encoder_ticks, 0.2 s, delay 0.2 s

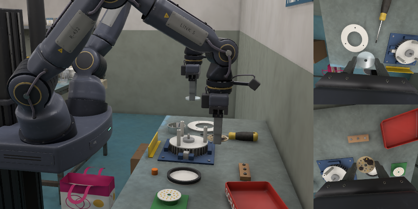R joints -12 45 -2 80 -21 60 22, 549 -139 116, 0 0 -100, -2 -100 0, 55. L joints 2 25 5 102 -27 56 18, 453 231 142, 0 0 -100, -1 -100 0, 55. Torso joints 505. Base. Camera 543 -1013 415, -17 95 -24, 98 18 0
1917,2561,2024,2961,1807,2729,2303,55,2074,2338,2104,3214,1740,2685,2250,55,505,0,0,2048

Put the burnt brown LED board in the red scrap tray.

2043,2626,2021,2797,1815,2778,2149,51,2073,2338,2104,3214,1740,2686,2250,49,505,0,0,2048
